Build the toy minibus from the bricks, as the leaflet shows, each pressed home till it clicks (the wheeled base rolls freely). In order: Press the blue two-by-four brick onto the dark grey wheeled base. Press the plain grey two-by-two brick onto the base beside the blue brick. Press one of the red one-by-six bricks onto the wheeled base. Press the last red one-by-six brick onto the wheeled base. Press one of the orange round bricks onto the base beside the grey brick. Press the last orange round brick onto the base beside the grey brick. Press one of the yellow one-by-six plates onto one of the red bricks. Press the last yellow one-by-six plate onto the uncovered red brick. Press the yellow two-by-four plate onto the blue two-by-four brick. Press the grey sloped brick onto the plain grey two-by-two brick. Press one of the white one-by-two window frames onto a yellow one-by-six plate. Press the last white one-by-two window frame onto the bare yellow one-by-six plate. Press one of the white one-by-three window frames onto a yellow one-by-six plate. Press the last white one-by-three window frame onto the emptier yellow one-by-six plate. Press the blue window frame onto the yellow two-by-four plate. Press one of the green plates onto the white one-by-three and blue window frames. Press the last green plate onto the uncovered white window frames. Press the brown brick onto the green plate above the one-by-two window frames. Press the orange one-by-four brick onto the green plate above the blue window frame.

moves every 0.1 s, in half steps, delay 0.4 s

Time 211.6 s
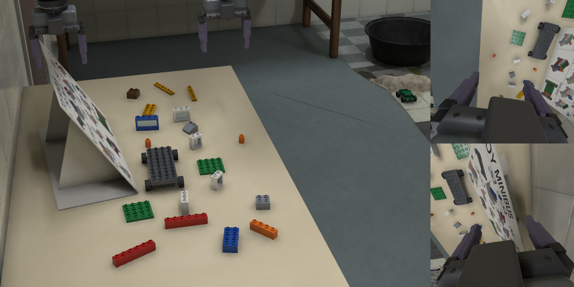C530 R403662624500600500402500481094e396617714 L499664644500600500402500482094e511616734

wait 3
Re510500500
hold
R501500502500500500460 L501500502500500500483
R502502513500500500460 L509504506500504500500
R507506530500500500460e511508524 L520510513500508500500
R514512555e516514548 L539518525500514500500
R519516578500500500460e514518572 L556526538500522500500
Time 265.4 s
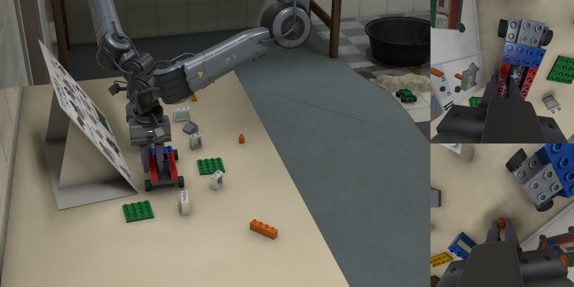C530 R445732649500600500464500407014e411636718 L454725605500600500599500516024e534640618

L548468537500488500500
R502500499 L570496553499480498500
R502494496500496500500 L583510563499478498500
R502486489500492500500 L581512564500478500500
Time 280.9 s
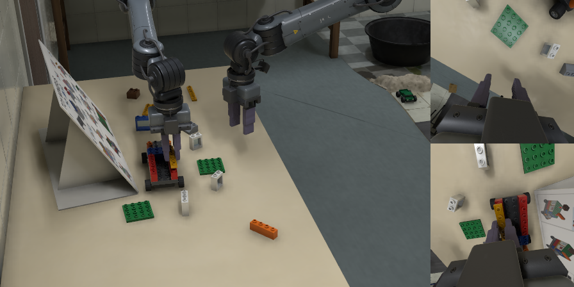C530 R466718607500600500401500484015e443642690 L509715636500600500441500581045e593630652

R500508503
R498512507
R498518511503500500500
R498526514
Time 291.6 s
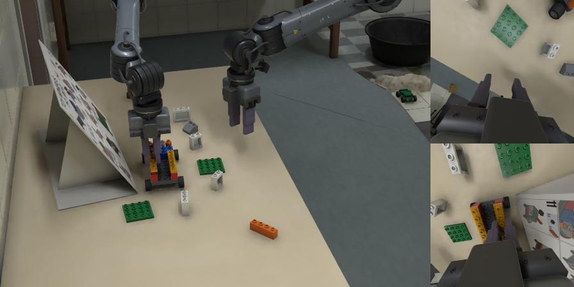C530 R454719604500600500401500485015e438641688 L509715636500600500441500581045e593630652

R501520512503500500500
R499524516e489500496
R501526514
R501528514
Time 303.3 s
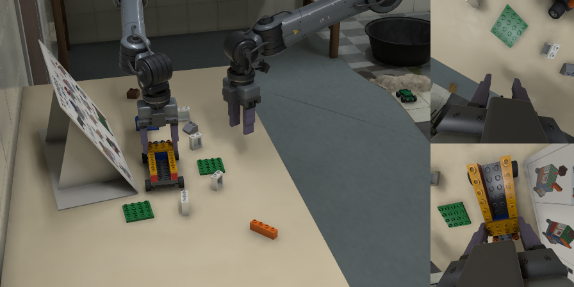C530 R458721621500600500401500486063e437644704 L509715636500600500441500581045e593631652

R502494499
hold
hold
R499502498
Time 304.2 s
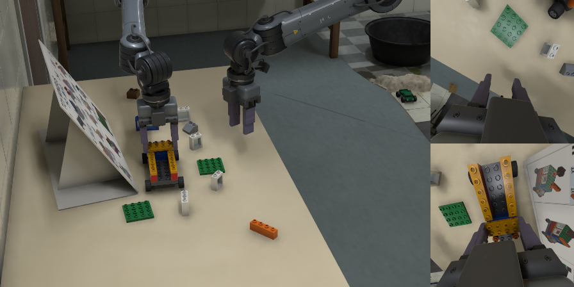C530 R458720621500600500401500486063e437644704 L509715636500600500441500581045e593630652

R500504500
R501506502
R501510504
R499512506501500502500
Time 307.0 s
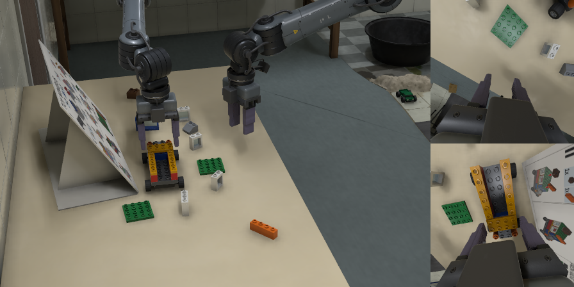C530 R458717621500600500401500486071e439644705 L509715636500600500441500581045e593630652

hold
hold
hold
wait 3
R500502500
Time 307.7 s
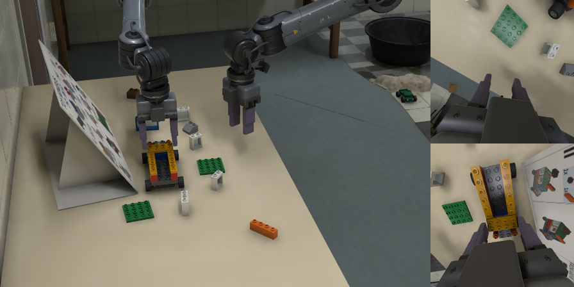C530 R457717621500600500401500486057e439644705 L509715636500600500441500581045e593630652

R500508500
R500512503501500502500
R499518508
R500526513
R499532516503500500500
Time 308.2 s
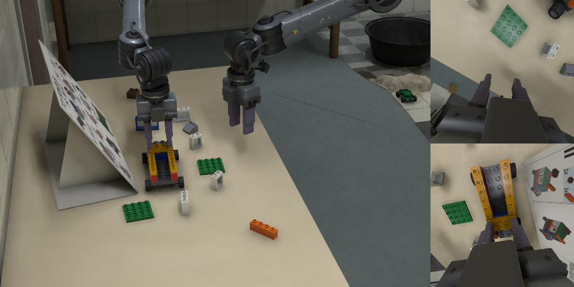C530 R458717621500600500401500486038e439644705 L509715636500600500441500581045e593630652

R499532516
hold
R499532518
hold
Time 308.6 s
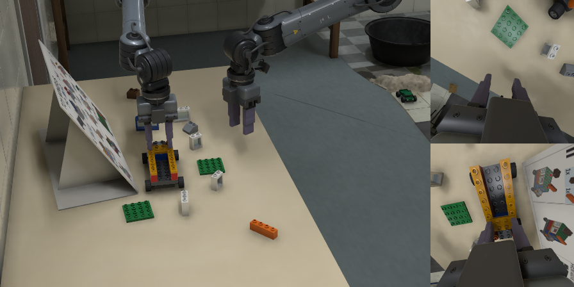C530 R458718621500600500401500486038e438644705 L509715636500600500441500581045e593630652

hold
hold
R499514508
R500498503500500500500
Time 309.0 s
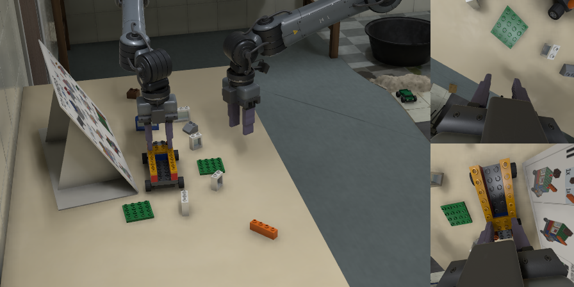C530 R458718621500600500401500486038e438644705 L509715636500600500441500581045e593630652

R496494501500504500500
R489492506500510500491
R480492517500520500500
R471490527500528500500
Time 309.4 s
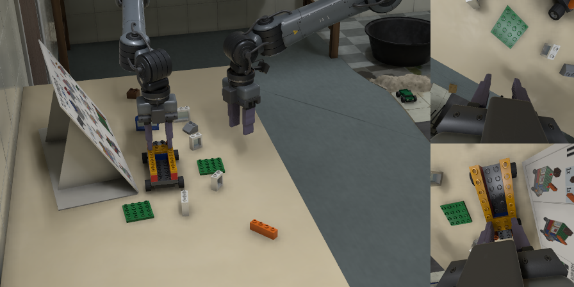C530 R458718621500600500401500486038e438644705 L509715636500600500441500581045e593631652

R466488531500534500500
R464488532500536500500 L498502501
R464488535500538500500 L492502509
R462486536500538500500 L479504518
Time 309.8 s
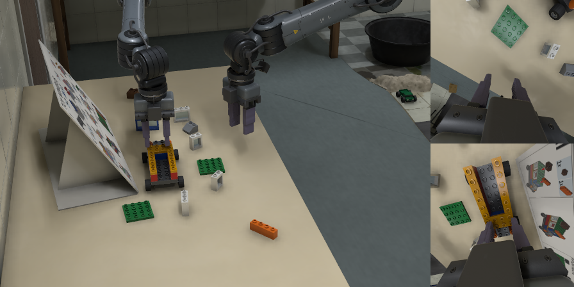C530 R455717623500600500400500494038e439644708 L509715636500600500441500581045e593630652

R461486535501538502500 L461506535500498500500
R461488535501538502500 L445510549
R461488535498538501500 L433512561500498500500
R462488536498536501500 L426512568500498500500
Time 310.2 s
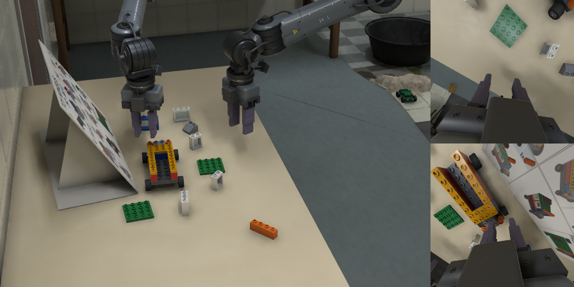C530 R447714630501600500402500521029e442644717 L508715637500600500441500581045e592631651

R462488536500536500500 L426512571500496500500
R461486535500538500500 L426512568
R463488533501538502500 L431510565503498500500
R463488533501538502500 L438508557503498500500
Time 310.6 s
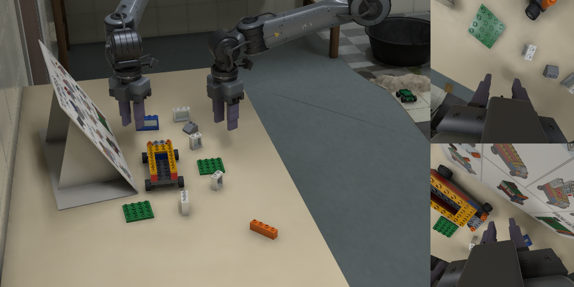C530 R439711638500600500413500549029e445642726 L497717647500600500440500580045e583637643

R463486533500538500500 L456506541500498500500
R464488535500536500500 L474504525
R464488535500536500500 L490502510
R463486533500538500500 L498502504
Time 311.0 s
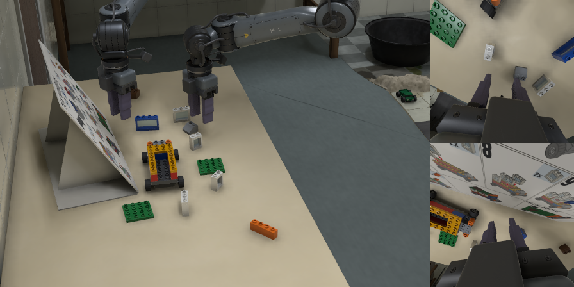C530 R430708646500600500430500571029e450640733 L481720662500600500438500578045e565642643

R467488533500536500500
R469490529501530502500 L500500500
R476494521501522502500
R484496512500514500500
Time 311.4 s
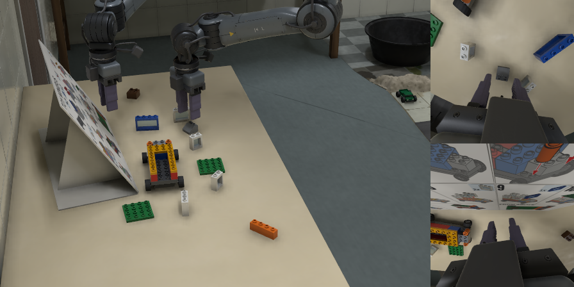C530 R421705655500600500456500590029e460638736 L474721668500600500437500578045e557643645

R494498505
hold
hold
R500500500 L500510500
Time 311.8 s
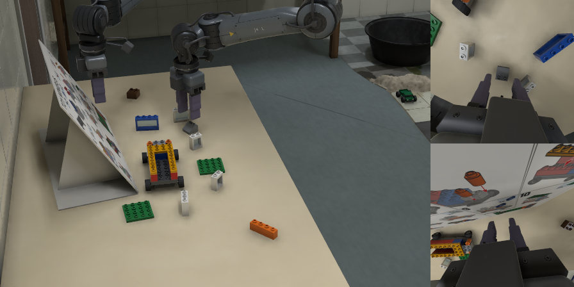C530 R415703660500600500475500597029e463638736 L474721668500600500437500578045e557643646

L501522502
L500538503
L498548501
L500540500
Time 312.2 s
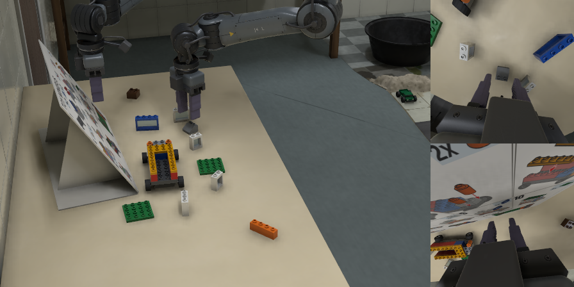C530 R415703660500600500477500597029e464638736 L474721668500600500437500578045e557643646

L503526500
L500514500
hold
hold
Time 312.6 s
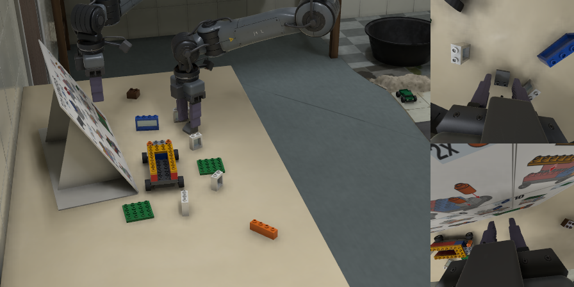C530 R415703660500600500477500597029e464637736 L474729669500600500437500578045e555643649

L502500499500500500473
hold
hold
hold
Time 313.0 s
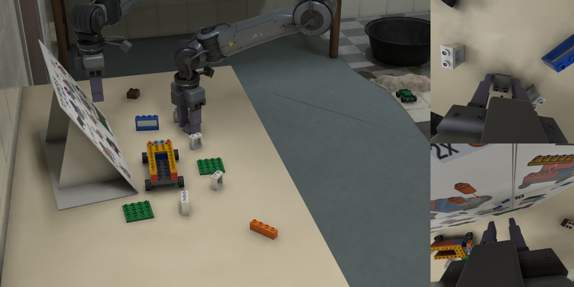C530 R415703660500600500477500597029e464637736 L474732669500600500437500578045e555643651

hold
hold
hold
hold
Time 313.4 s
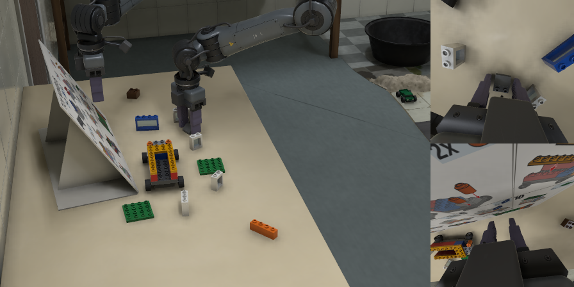C530 R415703660500600500477500597029e464637736 L474732669500600500437500578045e555643651

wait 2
L500486500
L498470497
L492452483
L487444472500502500500
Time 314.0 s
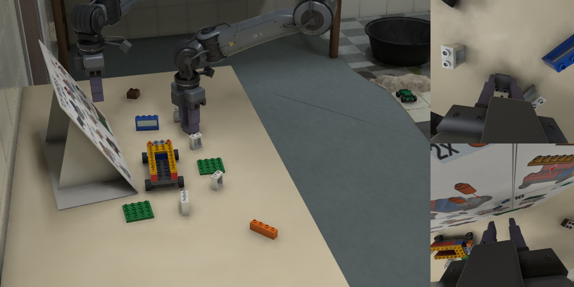C530 R415703660500600500477500597029e464637736 L474732669500600500437500578031e555643651

L489460476500516500500
L492482486500530500500
L496492491500536500500
L496494488500536500500
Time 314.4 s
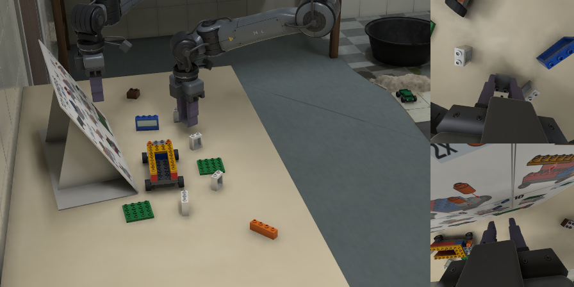C530 R415703660500600500477500597029e464637736 L473723665500600500438500578031e556643647

L495494486500536500500
L492494483500536500500
L490494480500538500500
L489496478500538500500
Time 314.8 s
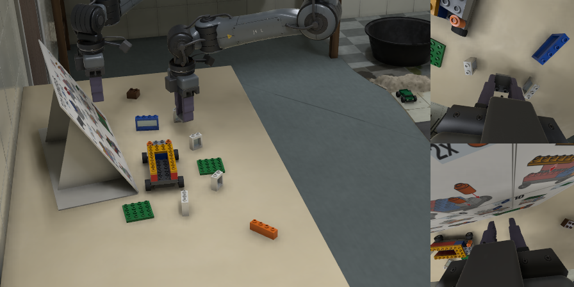C530 R415703660500600500477500597029e464637736 L472720663500600500456500590031e556644644

L490496477502536499500
L490494477502536499500
L490494477500536500500
L489494476498536501500
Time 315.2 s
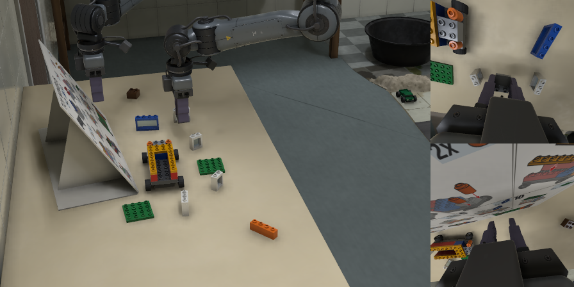C530 R415703660500600500477500597029e464637736 L470719659500600500484500599031e556644641

L489494476500536500500
L489494476500536500500
L488496477500538500500
L489496476500538500500
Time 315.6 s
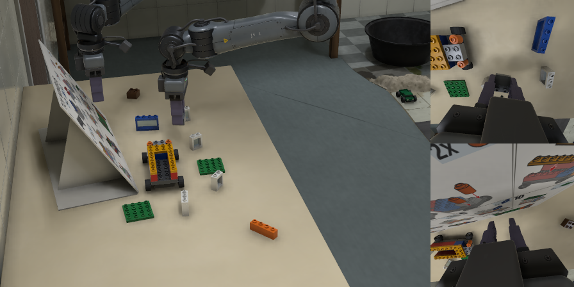C530 R415703660500600500477500597029e464637736 L468718654500600500511500599031e555644641

L489494476500536500500
L489494476500536500500
L489494476500536500500
L490494477500536500500
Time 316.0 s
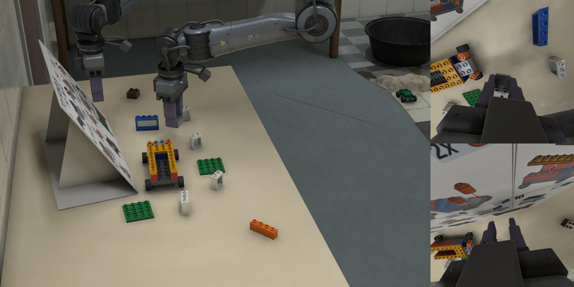C530 R415703660500600500477500597029e464637736 L465717649500600500539500592031e554644639

L489494476500536500500
L489494476500536500500
L489494476500536500500
L489496476500536500500
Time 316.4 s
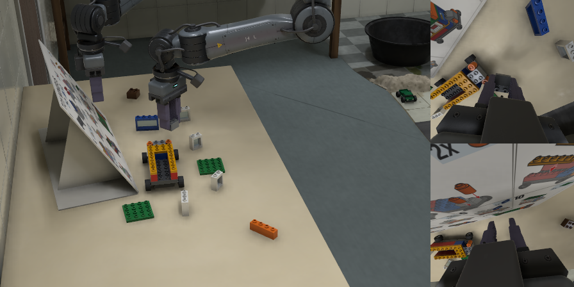C530 R415703660500600500477500597029e464637736 L463715643500600500563500578031e551644639

L488496477500536500500
L489494478500536500500
L490494477500536500500
L490494477500536500500
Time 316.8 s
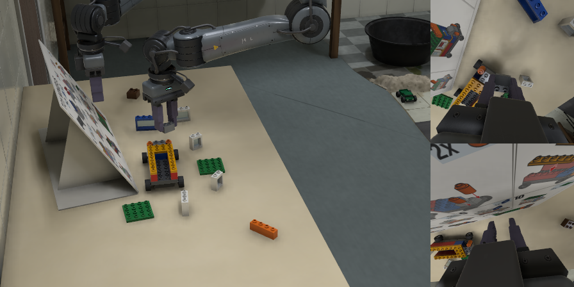C530 R415703660500600500477500597029e464637736 L460714638500600500582500557031e548644638

L491496482500534500500
L494500489500530500500
L497510490500518500500
L496518488
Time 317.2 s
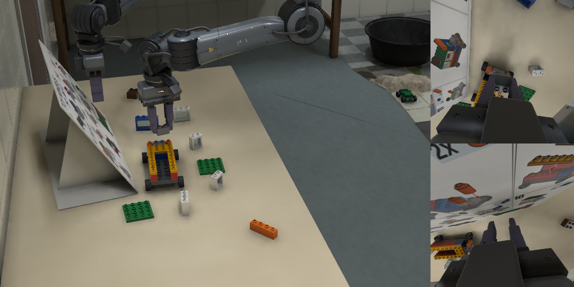C530 R415703660500600500477500597029e464637736 L458713633500600500595500532031e545644637

hold
L499504498
hold
hold
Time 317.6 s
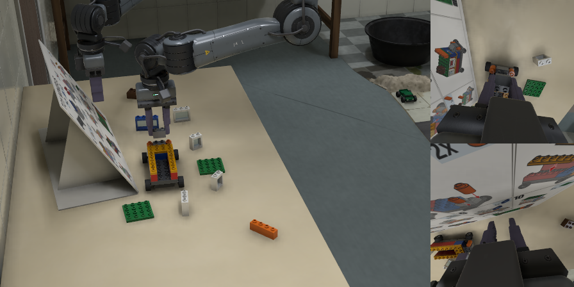C530 R415703660500600500477500597029e464637736 L457714630500600500599500514031e542644635

L501506502
L501512504
L500514503
L500514503
L501508502
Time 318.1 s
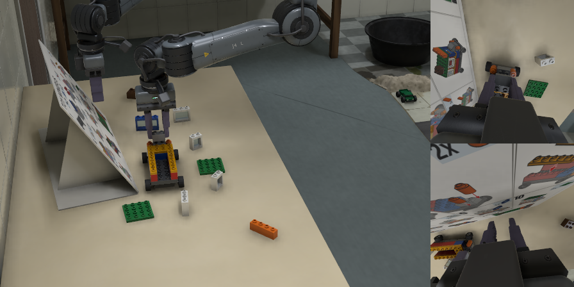C530 R415703660500600500477500597029e464637736 L456715629500600500599500514031e541643633

L500504500
hold
L500502500
L500504500
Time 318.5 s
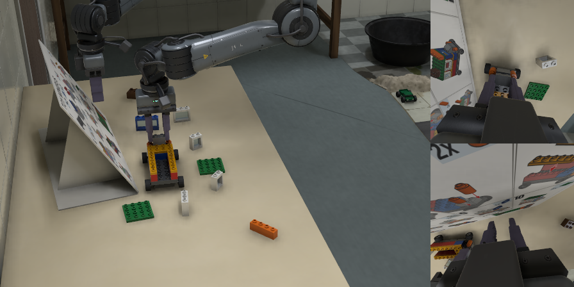C530 R415703660500600500477500597029e464637736 L456718630500600500599500515031e541643631

L502508499
L503508500
L504512502499500498500
L507518502
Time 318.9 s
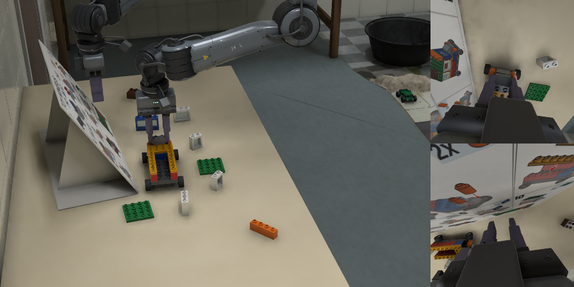C530 R415703660500600500477500597029e464637736 L456719630500600500599500515031e541643631

L508518501
L508518501
hold
hold
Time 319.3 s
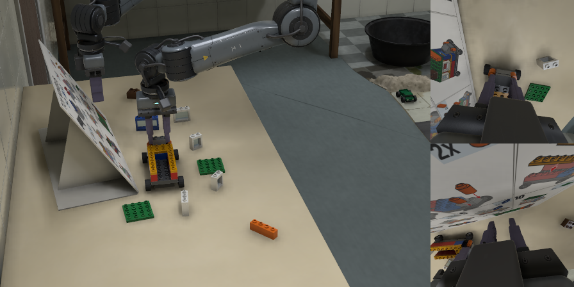C530 R415703660500600500477500597029e464637736 L456719630500600500599500515031e541643630

L504510502
L501506502500500500510
L501504502500500500509
hold
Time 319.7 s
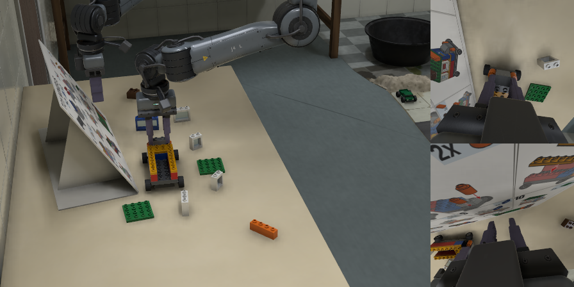C530 R415703660500600500477500597029e464637736 L457720630500600500599500514031e541643630

hold
hold
hold
L500498500
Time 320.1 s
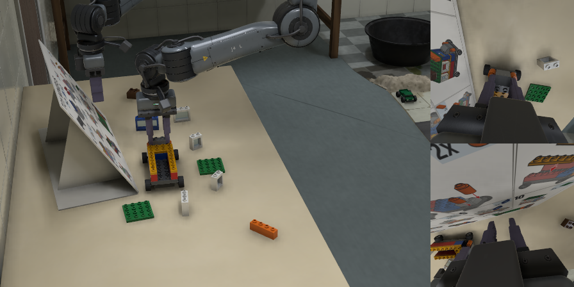C530 R415703660500600500477500597029e464638736 L457720630500600500599500514031e541643630

L500486500
L501474502
L510468507500506500500
L518470514500514500500
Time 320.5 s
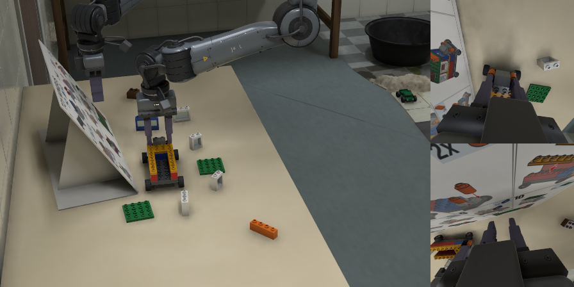C530 R415703660500600500477500597029e464638736 L457720630500600500599500515040e541643630

L520482513500524500500
L516494511500532500500
L517500510500534500500
L520502513500536500500
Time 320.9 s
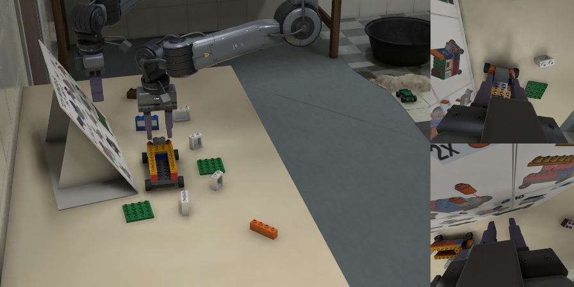C530 R415703660500600500477500597029e464637736 L458715631500600500599500513040e543644633

L523504518500536500500
L523504518500536500490
L525504516499536498500
L525504516500534497500e517498500
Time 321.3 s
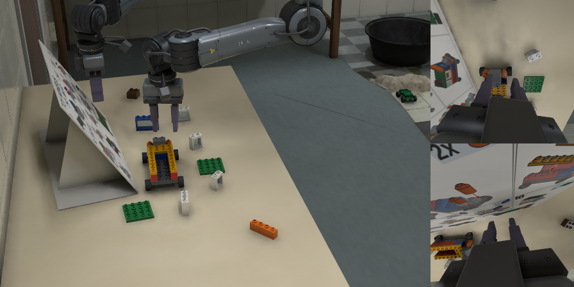C530 R415703660500600500477500597029e464637736 L462713633500600500600500491040e546644634

L525504516502534499500e519498498
L526504518500536500500e519498488
L525504516500536500500e515498484
L525504516500534500500e512498483
